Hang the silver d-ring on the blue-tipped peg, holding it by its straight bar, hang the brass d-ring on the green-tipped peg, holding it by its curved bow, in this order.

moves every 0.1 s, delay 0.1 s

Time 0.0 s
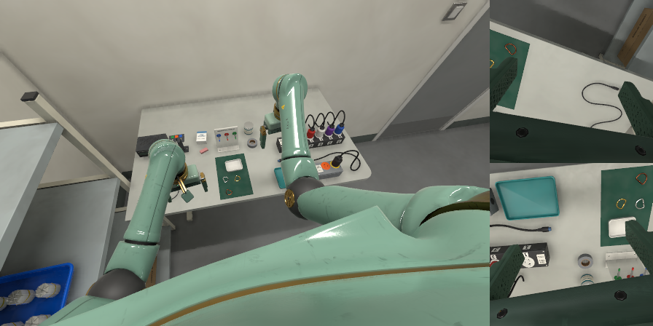C556 R531636365500600499405500469110e534598295 L452651322500600500405500468110e442606251

hold
B501500498
B503500494
R500500500 L500500500 B506500489
B510499483
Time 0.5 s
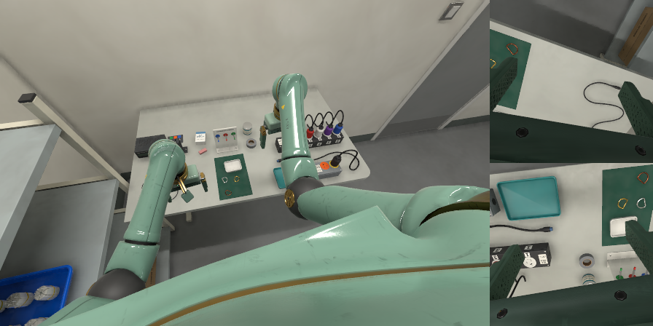C556 R531636365500600499405500469110e534598295 L452651322500600500405500468110e442606251

B513499477
B516499471
B519499467
B521498463
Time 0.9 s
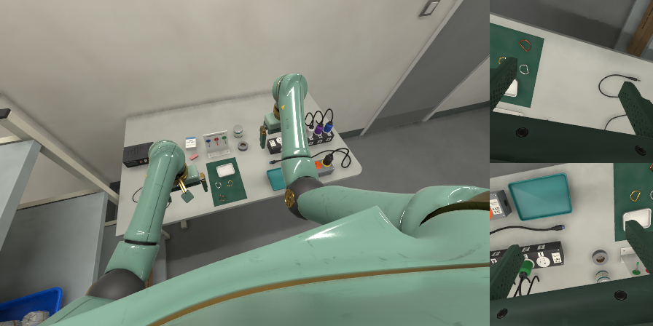C556 R531636365500600499405500469110e534598295 L452651322500600500405500468110e442606249

B523498459
B525498455
B527498452
B528497451
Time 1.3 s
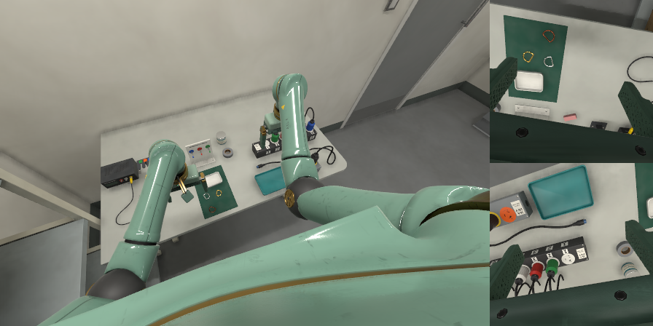C556 R531636365500600499405500469110e534598295 L452651322500600500405500468110e443606249

B528497450
B529498448
B529498448
B528497450
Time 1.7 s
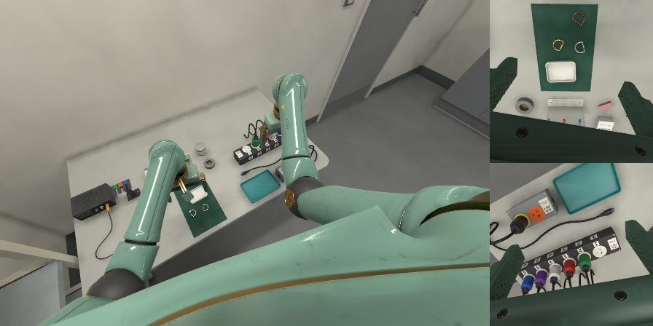C556 R531636365500600499405500469110e533598294 L452651322500600500405500468110e442606248

B528497451
B527498453
B525498455
B523498459
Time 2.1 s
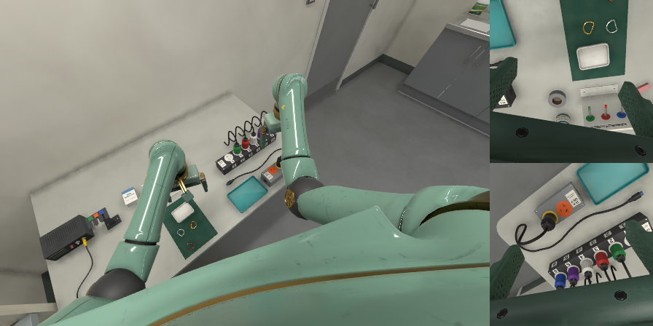C556 R531636365500600499405500469110e533598294 L452651322500600500405500468110e442606249

B521498463
B518498467
B516499472
B513500478
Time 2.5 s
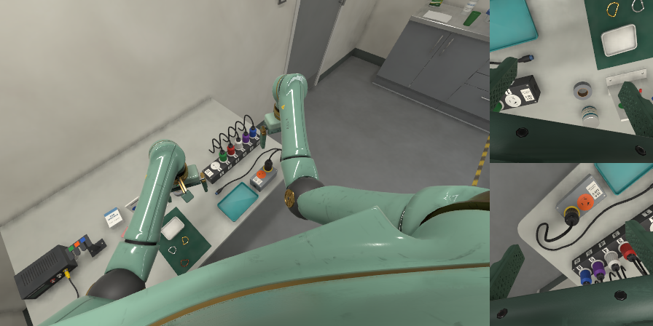C556 R531636365500600499405500469110e534598295 L452651322500600500405500468110e442606249

B509499483
B506499488
hold
hold
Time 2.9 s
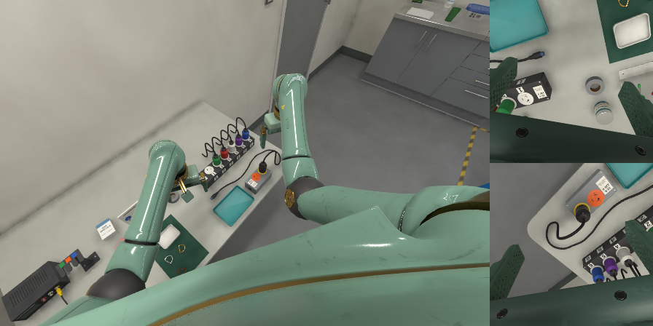C556 R531636365500600499405500469110e534598295 L452651322500600500405500468110e442606251

hold
hold
hold
hold
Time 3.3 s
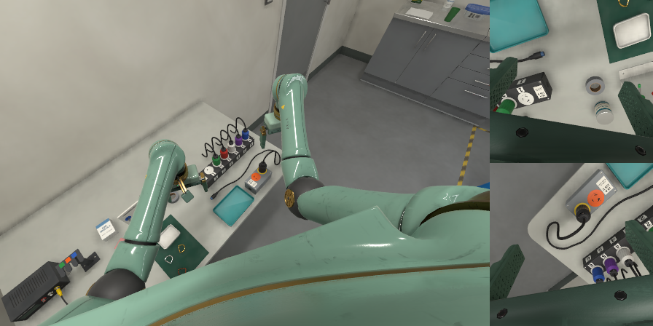C556 R531636365500600499405500469110e534598295 L452651322500600500405500468110e443606251

hold
hold
R500500499 L500501499
R500505500e500506500 L500505500e500506500
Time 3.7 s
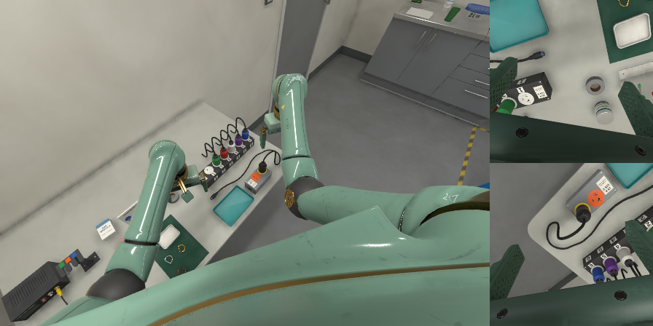C556 R531636365500600499405500469110e534598295 L452651322500600500405500468110e442606251

R500513500e500514500 L500513500e500514500
R500521500e500520500 L500520500e500520500
R500526500e499522499 L500525500e499521500
R500525499e499521499 L500525500e498521500
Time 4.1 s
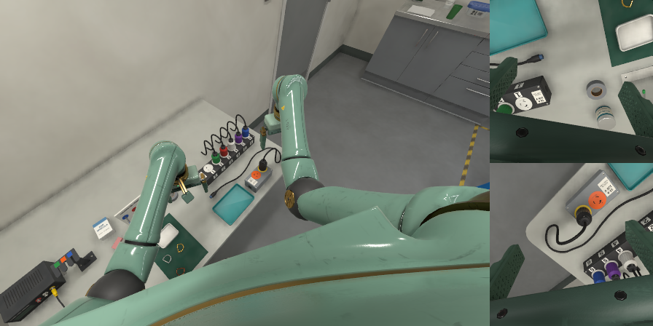C556 R531637365500600499405500469110e534597295 L452652322500600500405500468110e442605251

R500520499e499521500 L500520499e499520500
R500518500e500520501 L500518499e500521500
R500519500e500521501 L500520500e501521500
R500520500e500521501 L500520500e501521500
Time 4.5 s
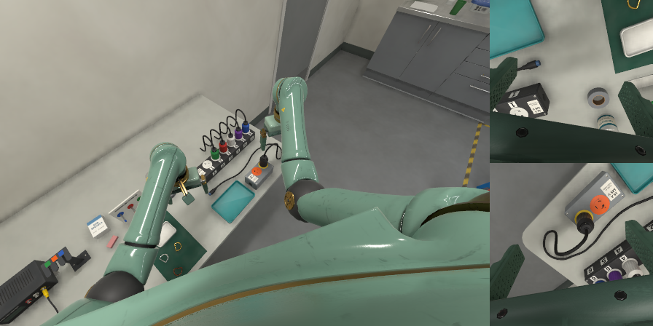C556 R531638364500600499405500469110e534598294 L452653321500600500405500468110e442605250

R500518500e500521501 L500517500e501521500
R500511500e501519502 L500511500e503519501
hold
hold
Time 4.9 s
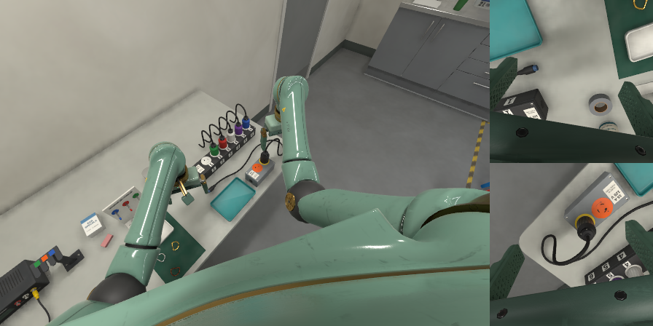C556 R531636363500600499405500469110e535599294 L452651320500600500405500468110e443606249

hold
hold
hold
L492503487501496502460
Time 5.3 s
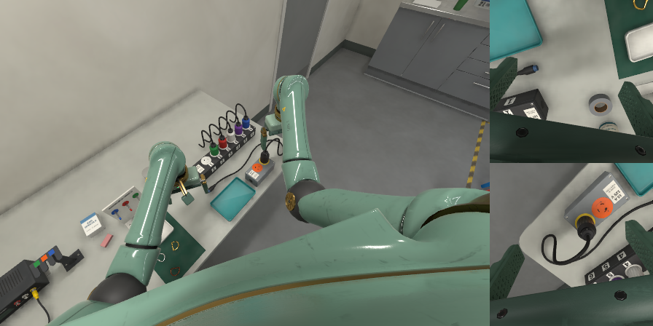C556 R531636363500600499405500469110e535599294 L452651320500600500405500468110e443606250

L482507473502491504460
L474512461503485506460
L469516454505479508460
L468520452507475509460e485510443
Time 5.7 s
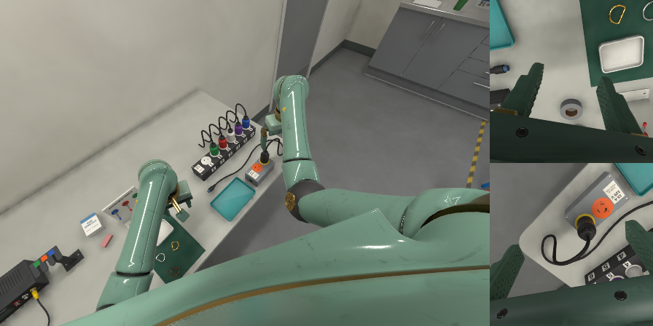C556 R531636363500600499405500469110e535599294 L444655308493600503412495452044e442610238

L469523452508474509478e483505443
L470528454509474509500e484499445
L471532457510474509500e485495450
L475538461510477508500e486493459
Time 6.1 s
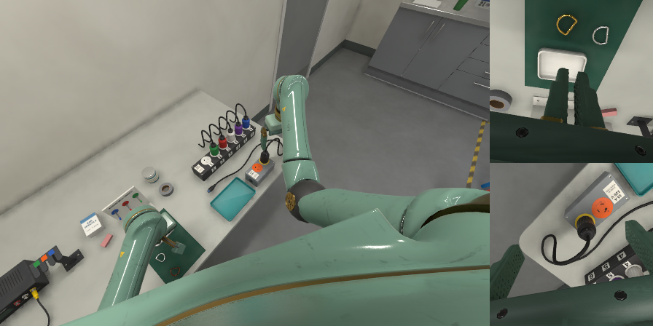C556 R531636363500600499405500469110e535599294 L430666287476597510439494421008e435613213

L481542468509481506500e489494470
L488538479506488504500
L494530490503495502500
L499517497
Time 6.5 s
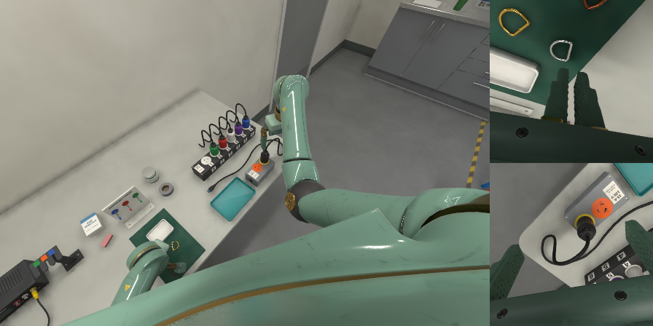C556 R531636363500600499405500469110e535599294 L422683276466593514460499408008e430610200

L500505499501500500500
hold
L500499500500500500500
hold
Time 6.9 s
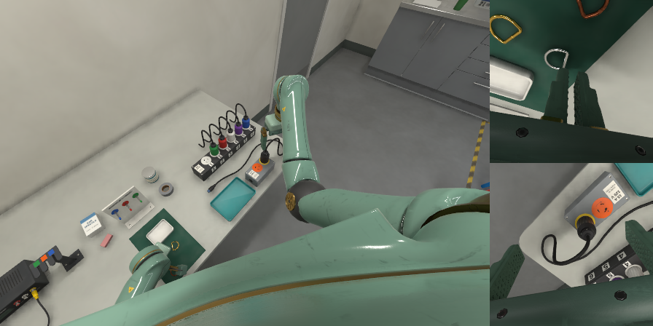C556 R531636363500600499405500469110e535599294 L422686275466593515461500408008e430610200

hold
L500501501
L499503503
L498503504
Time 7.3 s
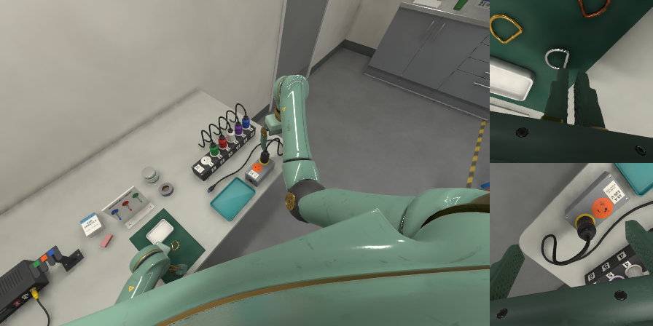C556 R531636363500600499405500469110e535599294 L422686276465593515461500408008e430610200

L498503503500501500500
L499503503
L499503503
L499503504
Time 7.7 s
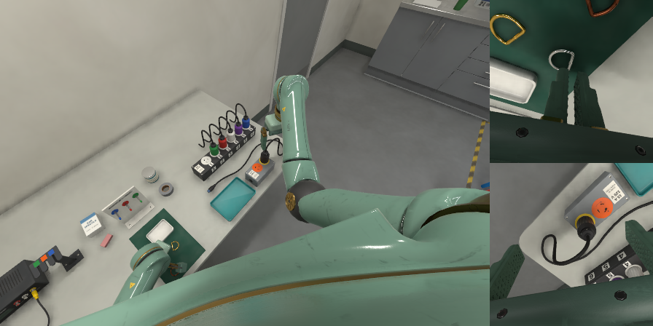C556 R531636363500600499405500469110e535599294 L421687277466593515460500408008e429611202

L499503504
L499504502
L500504500
L500504500
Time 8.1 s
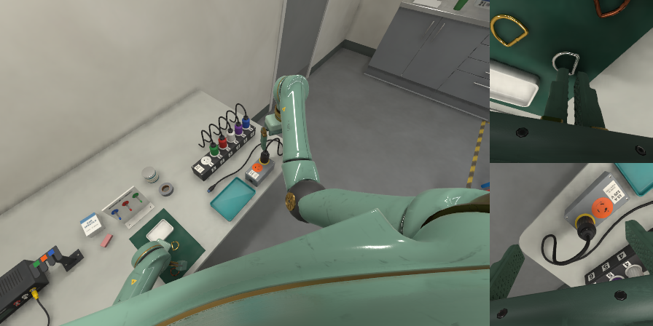C556 R531636363500600499405500469110e535599294 L421689278466593515460500408008e429611204

L500504500
L500504500
L500504500
L500500500
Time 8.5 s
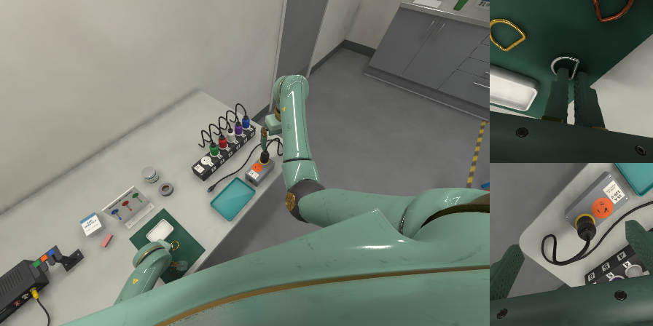C556 R531636363500600499405500469110e535599294 L420691279465593515460500408008e429611205

hold
hold
hold
hold
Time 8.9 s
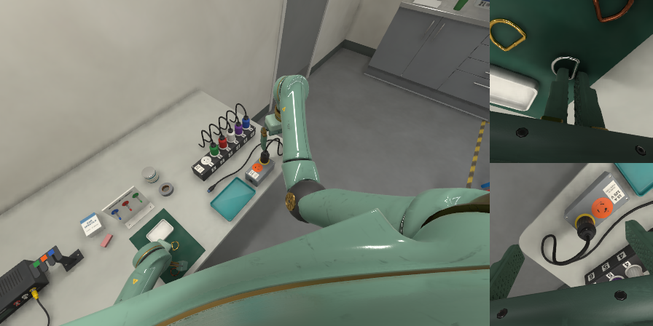C556 R531636363500600499405500469110e535599294 L421690279466593515460500408008e429611205

hold
L500500500500500500492
hold
hold
hold
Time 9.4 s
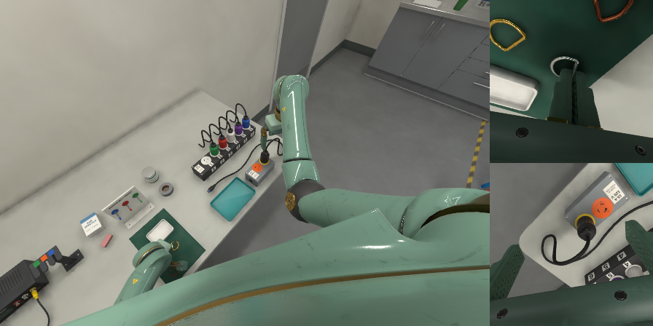C556 R531636363500600499405500469110e535599294 L421691279466593515460500408002e429611205

L500496500500501500500
L500487500500503501500
L498477502500508503500
L495467507500519507500
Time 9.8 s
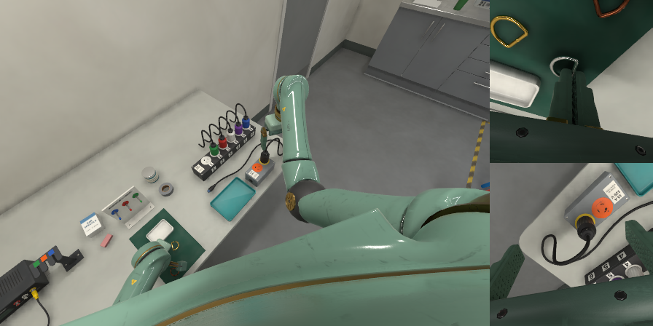C556 R531636363500600499405500469110e535599294 L421688279465593516458500409002e429611203

L493463511501528511500e472491491
L491467513501530513500e466490495
L489473515500530514500e466489500
L488478516499530516500e467489504
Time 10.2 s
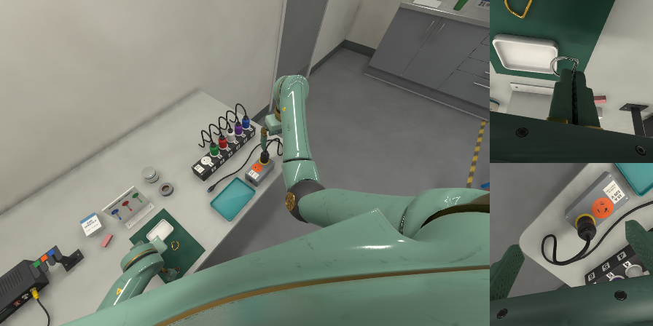C556 R531636363500600499405500469110e535599294 L418673283461587530429492430002e419608200

L488481517499529517500e468488507
L487484518499528518500e470487509
L485486519499527519500e472487511
L483489519499526521500e475487512
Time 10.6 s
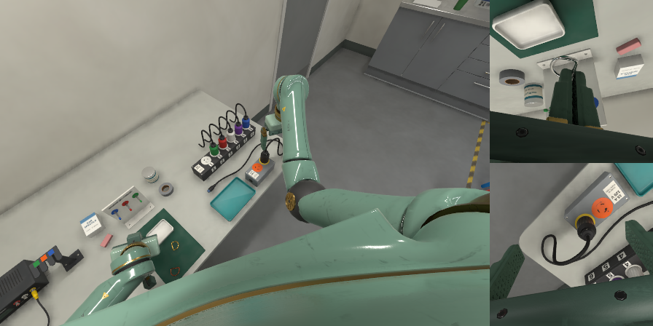C556 R531636363500600499405500469110e535599294 L413665291457577547411470467002e405602203

L482491521499525522500e477487514
L479494523499524523500
L477497523499521521500
L478499521499514515500
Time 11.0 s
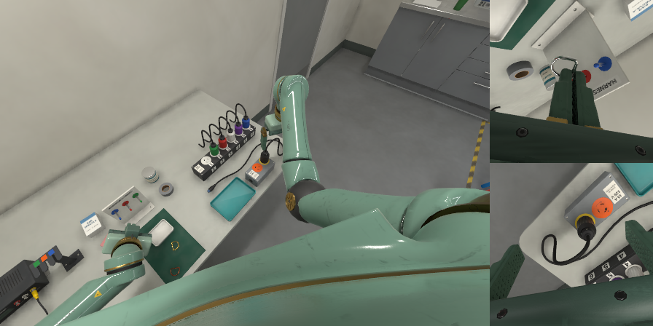C556 R531636363500600499405500469110e535599294 L404661300454563563420440502002e395597209

L483500516499508509500
L492500507
L498500501500501501500
hold
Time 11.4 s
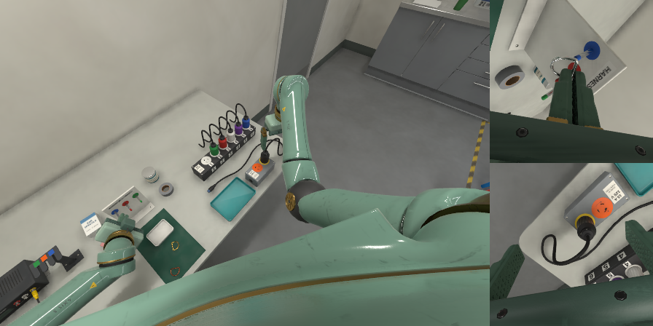C556 R531636363500600499405500469110e535599294 L397661307455556569432428513002e392595214

hold
L498500502
L495500505
L491501507
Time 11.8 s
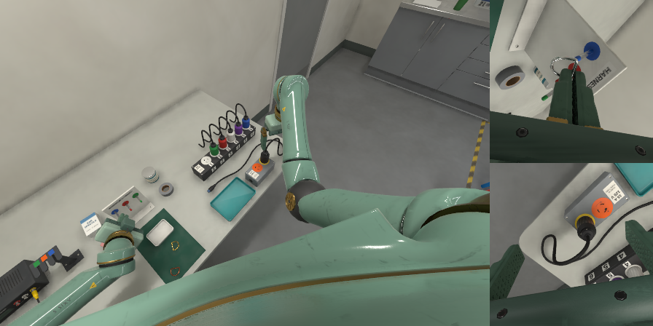C556 R531636363500600499405500469110e535599294 L397661307455556569432428513002e392595214

L489501509
L488501510
L489502509
L491503508
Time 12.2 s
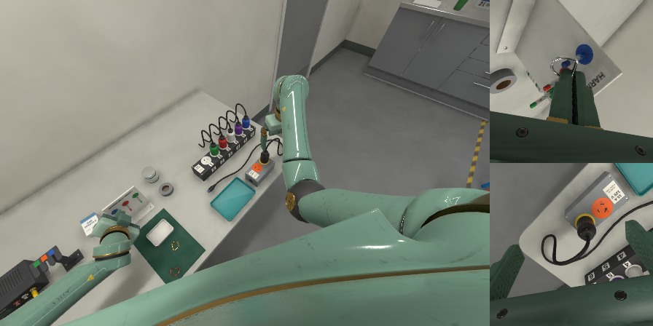C556 R531636363500600499405500469110e535599294 L392662311455556569432428513002e391594217

L493503505
L496502503
hold
hold
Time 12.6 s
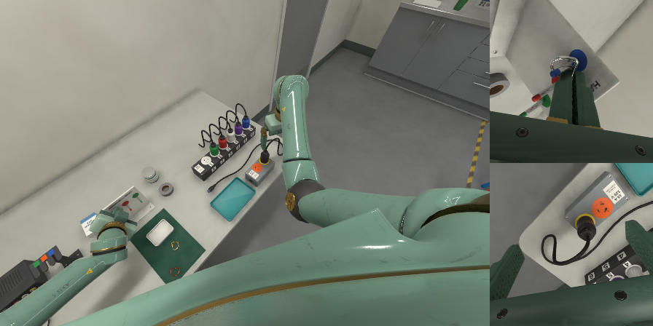C556 R531636363500600499405500469110e535599294 L389663314455556569432428513002e391594219

hold
L500499499500500500510
L500499499500500500507
hold
L500500500
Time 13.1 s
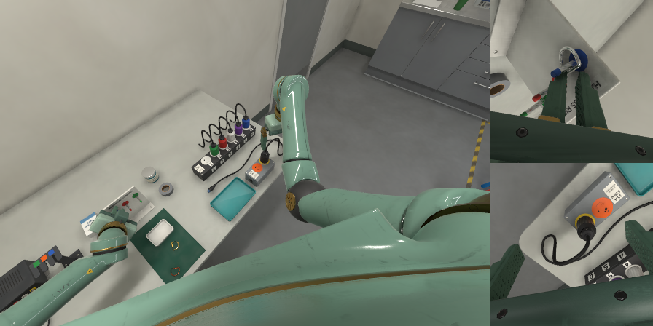C556 R531636363500600499405500469110e535599294 L389663314455556569432428513008e391594219

hold
hold
hold
L504498497
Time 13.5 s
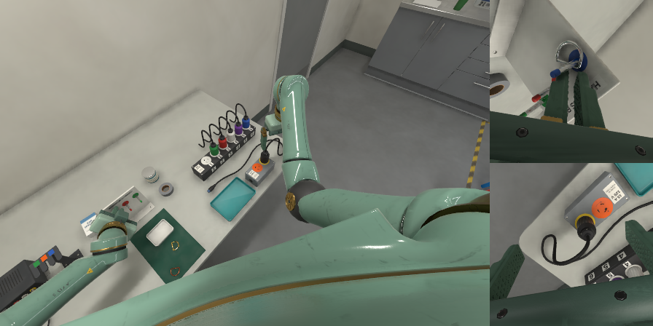C556 R531636363500600499405500469110e535599294 L389663314455556569432428513008e391594219

L509497494
L516494490e500500494
L521493487499501501500
L523494486491505505500
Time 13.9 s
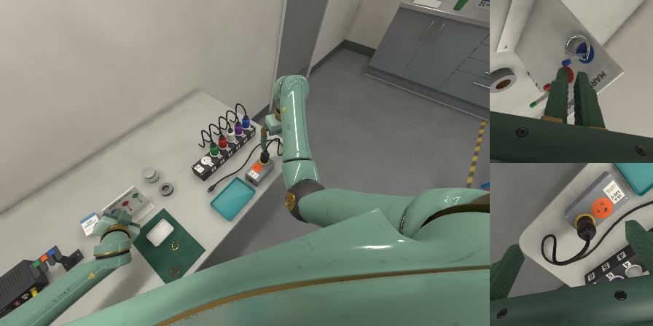C556 R531636363500600499405500469110e535599294 L394661311455556569432428514008e391594217

L523495488483510509500
L523498489477514510500
L523500490474516511500
L522502490474518510500
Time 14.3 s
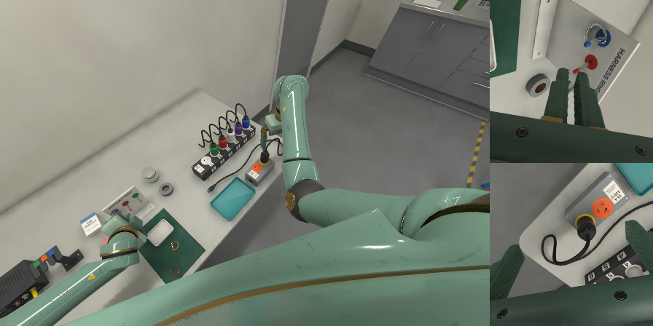C556 R531636363500600499405500469110e535599294 L404660305457568559446428544008e390594217

L521503491474520509500
L519504491475521508500
L518505492475521507500e499497521
L517505492476522505500
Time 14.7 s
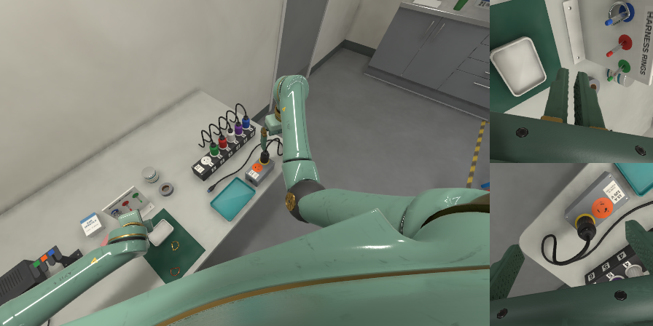C556 R531636363500600499405500469110e535599294 L413661301463582543474447580008e390593224

L516505492476523503500
L516505492476524502500
L515506492477524501500
L515506492478525499500
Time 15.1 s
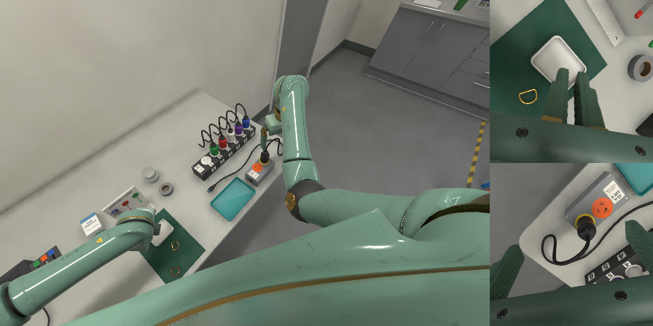C556 R531636363500600499405500469110e535599294 L420664297470593523508479597008e390592233

L514506492479525497500
L514506493479526496500
L513506493480526495500
L513507493481526493500
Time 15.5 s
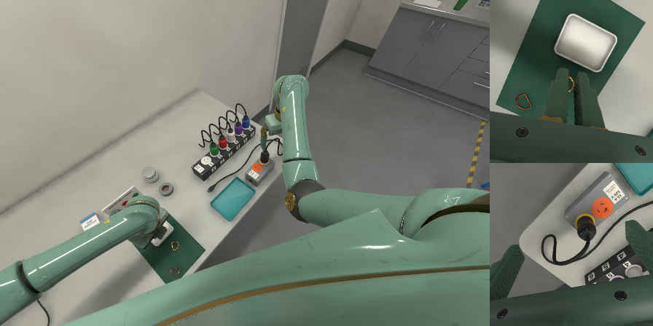C556 R531636363500600499405500469110e535599294 L426667294479598502546508589008e392590241

L513507493482526491500
L513508493482526490500
L512510494483526489500
L512512495484526487500
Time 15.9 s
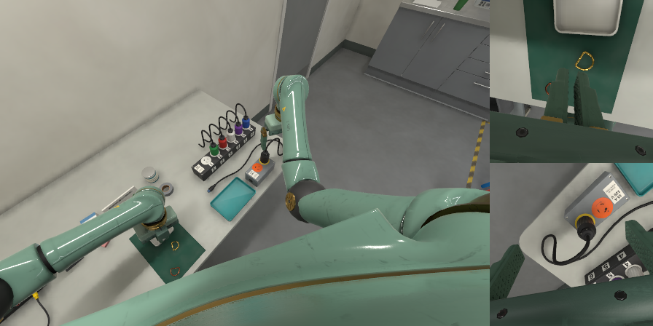C556 R531636363500600499405500469110e535599294 L432671291489597481578521559008e396590248

L511513495485525485500
L511517495486525484500
L510521496488523484500
L507522497491517487500
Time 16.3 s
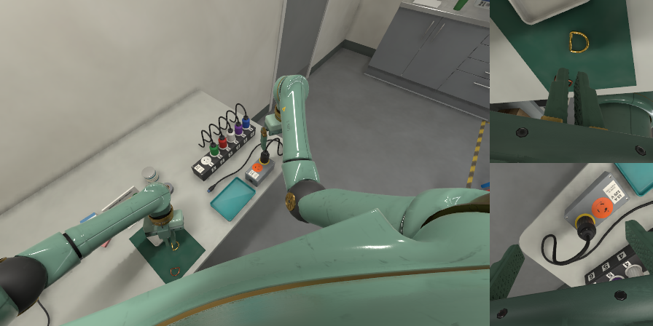C556 R531636363500600499405500469110e535599294 L437678288500592461597509521008e404592254

L504520498495510492500
L502513499
hold
L499500500501500500500
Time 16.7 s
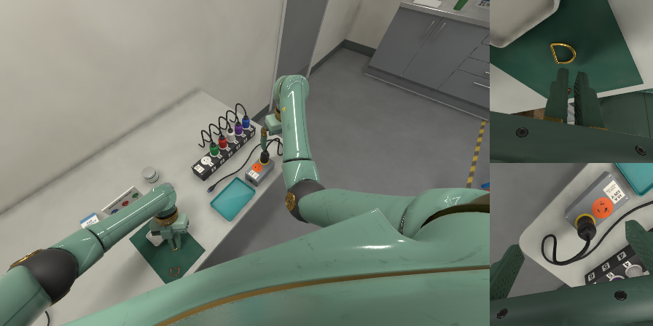C556 R531636363500600499405500469110e535599294 L439685288504589454600500508008e414595258

hold
hold
hold
L500502499
L500504499
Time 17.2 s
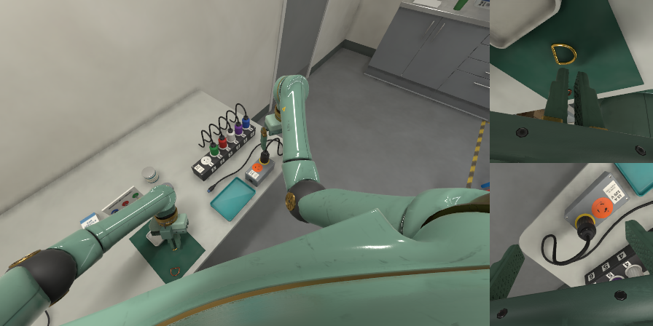C556 R531636363500600499405500469110e535599294 L439685288504589455600500508008e413595258

L500505499
L500505499
L500505500
L500504500
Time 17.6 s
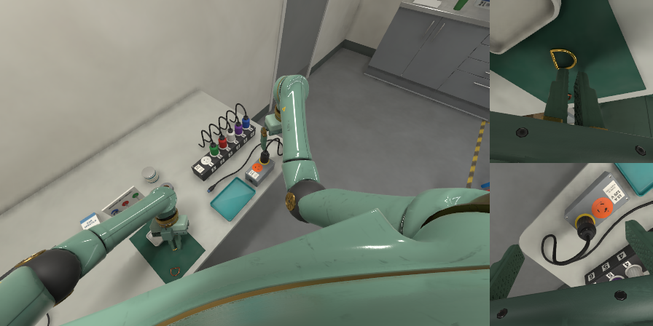C556 R531636363500600499405500469110e535599294 L438688288504589455600500508008e415596258

L500504500
L500504499
L500504500
L500504500
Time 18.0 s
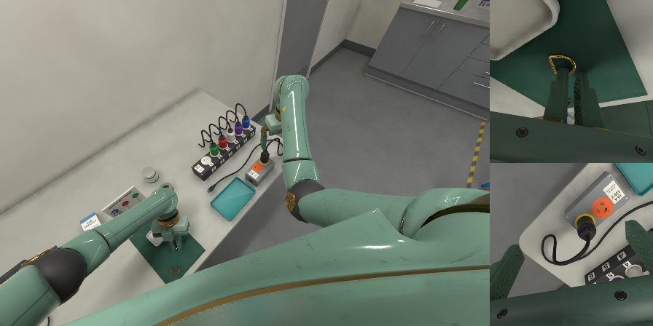C556 R531636363500600499405500469110e535599294 L438690287504589455600500508008e417597258

L500504500
L500504500
L500500500
hold
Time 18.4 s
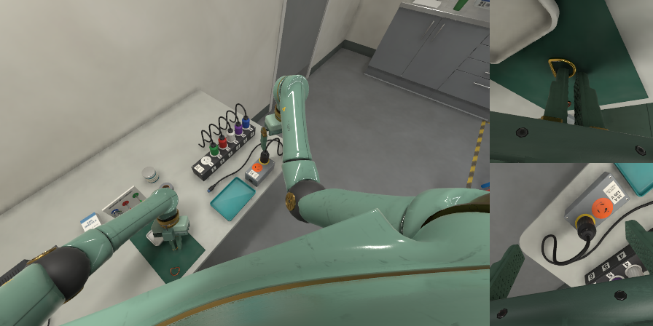C556 R531636363500600499405500469110e534599294 L438690288504589455600500508008e418597260

hold
hold
hold
hold
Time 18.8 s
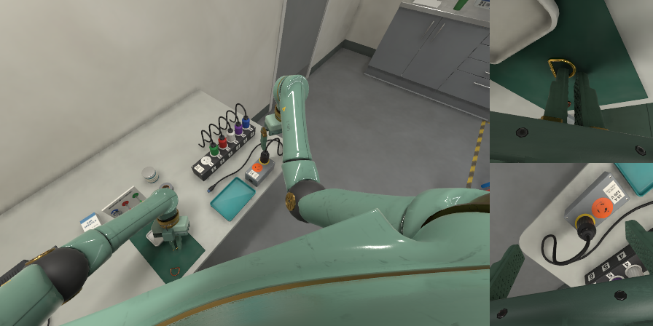C556 R531636363500600499405500469110e535599294 L438690288504589455600500508008e418597259

L500500500500500500492
hold
L500500499
hold
L500495500500500501500
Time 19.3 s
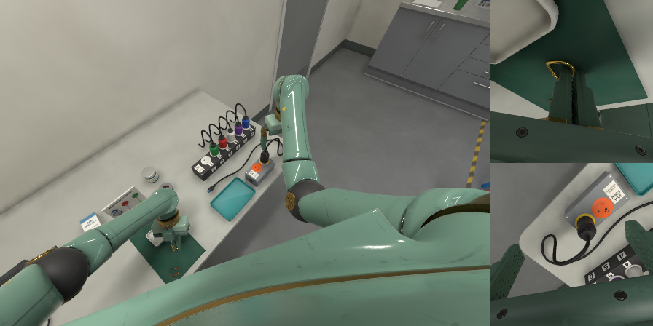C556 R531636363500600499405500469110e535599294 L438690288504589455600500508003e418597259

L500486501501499502500
L498476503504495508500
L496468506507490518500
L494468510511486524500
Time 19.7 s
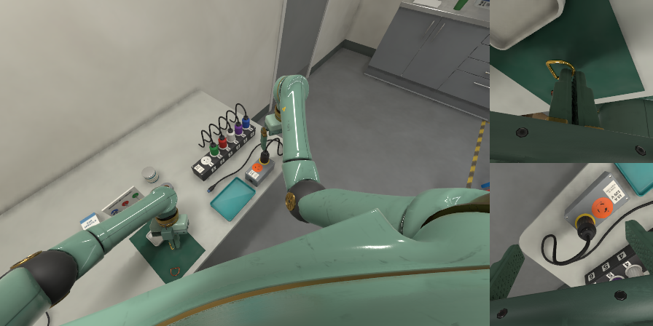C556 R531636363500600499405500469110e535599294 L438684288500591458599506512003e412595257

L493473513513484525500
L492478514515484525500
L490482516517484524500
L489486517519485522500
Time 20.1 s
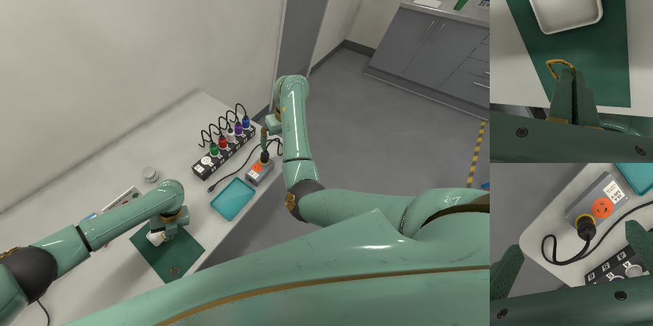C556 R531636363500600499405500469110e535599294 L435672294474593473586535537002e407591259

L488488518520485521500
L487490519522485520500
L486492520524486519500
L485494520525488517500
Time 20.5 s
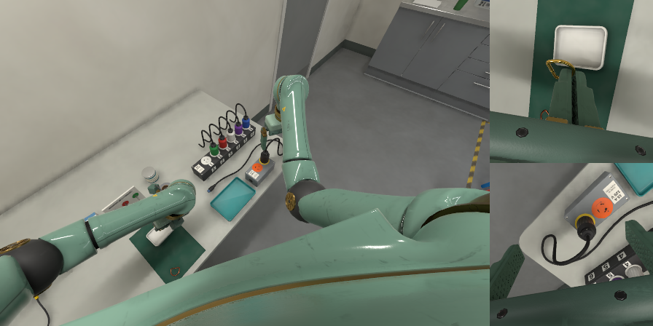C556 R531636363500600499405500469110e535599294 L430667302449586491560543567002e410591261

L483495521526489516500
L481496523528489515500
L478498526529490513500
L478499526525493510500
